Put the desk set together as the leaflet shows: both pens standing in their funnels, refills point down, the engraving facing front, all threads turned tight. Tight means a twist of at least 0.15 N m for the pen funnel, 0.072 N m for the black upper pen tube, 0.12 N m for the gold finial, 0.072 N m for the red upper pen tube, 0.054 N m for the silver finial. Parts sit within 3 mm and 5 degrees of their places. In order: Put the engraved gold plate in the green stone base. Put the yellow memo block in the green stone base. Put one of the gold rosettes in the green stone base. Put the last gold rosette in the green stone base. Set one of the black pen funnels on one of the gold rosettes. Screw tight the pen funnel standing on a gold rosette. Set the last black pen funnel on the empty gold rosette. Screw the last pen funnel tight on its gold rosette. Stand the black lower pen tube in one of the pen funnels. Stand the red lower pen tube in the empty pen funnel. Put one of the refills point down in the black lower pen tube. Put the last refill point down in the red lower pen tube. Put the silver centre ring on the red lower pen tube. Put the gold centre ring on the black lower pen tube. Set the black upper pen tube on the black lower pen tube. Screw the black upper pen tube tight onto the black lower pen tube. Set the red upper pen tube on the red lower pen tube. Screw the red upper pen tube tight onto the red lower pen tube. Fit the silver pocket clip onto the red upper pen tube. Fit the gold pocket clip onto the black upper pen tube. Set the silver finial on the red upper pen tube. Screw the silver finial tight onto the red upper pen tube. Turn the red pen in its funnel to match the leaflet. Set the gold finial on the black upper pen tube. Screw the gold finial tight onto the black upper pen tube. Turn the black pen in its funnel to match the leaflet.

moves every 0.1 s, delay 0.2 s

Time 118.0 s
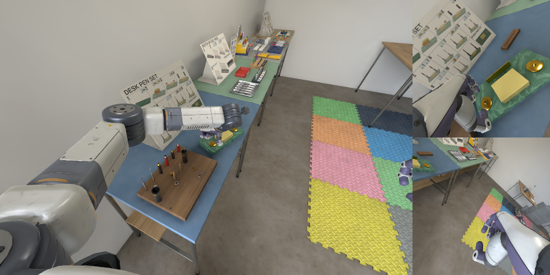C544 R610586296499600500537500593011t518528607i518566608m506543574r490540566l479539559e638540197 L507632385500600500562499422027t516482606i517425607m507456574r490460566l479461560e446571336 E522542

Lt500500501i499499502
Lt502504508i500492510m499499511
Lt503513516i502481517m498489533
Lt499524516i504474514m499459547
Lt499525509i505479506m500445538
Lt499517502i506491501m502453520
Lt498508499i504497500m502470504
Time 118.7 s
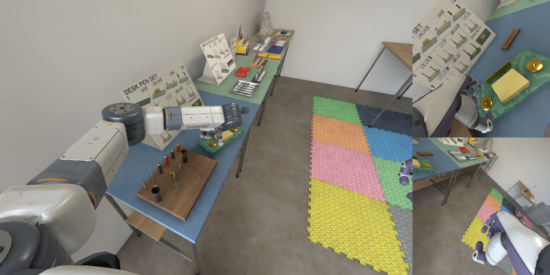C544 R610586296499600500537500593011t518528607i518566608m506543574r490540566l479539559e638540197 L507632385500600500562499422067t518500624i519401625m505435616r490460566l479461560e446571336 E522542

Lt498503499m501487500
Li501499500
L499497498500502500500
L498491494500506500500
L497484490500510500500
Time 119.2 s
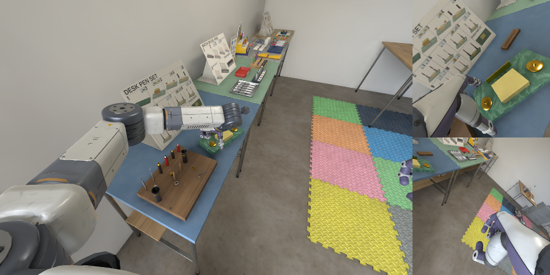C544 R610586296499600500537500593011t518528607i518566608m506543574r490540566l479539559e638540197 L507632385500600500562499422096t515512623i524395625m507394626r490460566l479461560e446571336 E522542

L496479486500513500500
L496476484500516500500
L496474483500518500500
L495473482500518500500e473485496
L495472482500518500500e474484495
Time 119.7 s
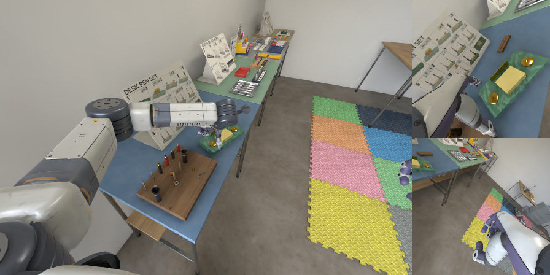C544 R610586296499600500537500593011t518528607i518566608m506543574r490541566l479539559e638540197 L506623379500600500546500411096t515512623i524394624m507394626r490460566l479461560e437567336 E522542

L495473481499518500500e477483495
L495473481499518500500
L494473482500518500500
L495472482500519500500
L495473481499518500500
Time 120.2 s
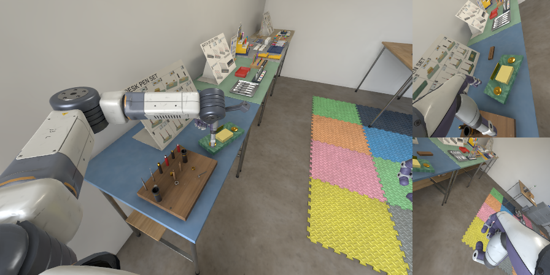C544 R610586296499600500537500593011t518528607i518566608m506543574r490540566l479539559e638540197 L503607368500600500510500400096t515512623i524394624m507394626r490460566l479461560e421557332 E522542

L495472482500518500500
L495474483500518500500
L496476484500517500500
L496479486500514500500
L497483489500511500500
